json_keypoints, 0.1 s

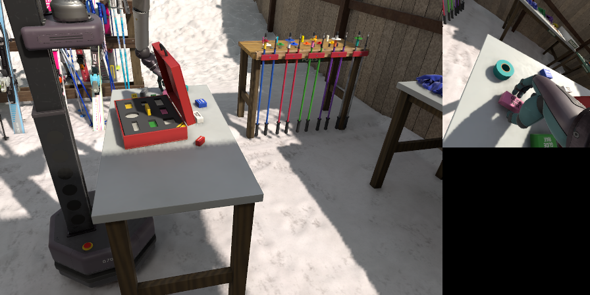R 458 280 804, 0 0 -100, 86 -51 0, 39, tips 15 19 124, 23 74 125, 6 74 125, -10 40 66, -21 39 60. Base. Camera 83 -1382 1471, 34 78 -52, 92 -38 3
{"arm": {"points": [457.8, 280.0, 924.3, 432.7, 295.5, 804.2, 483.9, 265.3, 804.3], "thumb": [15.1, 19.4, 123.9], "index": [23.5, 73.8, 125.1], "middle": [5.9, 74.0, 125.1], "ring": [-9.6, 39.9, 65.7], "little": [-21.5, 38.7, 59.8]}, "base": [0.0, 0.0, 0.000]}

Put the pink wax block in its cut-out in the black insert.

{"arm": {"points": [458.1, 279.9, 923.9, 433.6, 295.0, 803.9, 483.7, 265.6, 804.0], "thumb": [15.2, 21.5, 123.9], "index": [23.5, 71.8, 125.1], "middle": [5.9, 71.5, 125.1], "ring": [-9.6, 39.9, 65.8], "little": [-21.2, 38.5, 59.2]}, "base": [-0.2, 0.1, 0.000]}
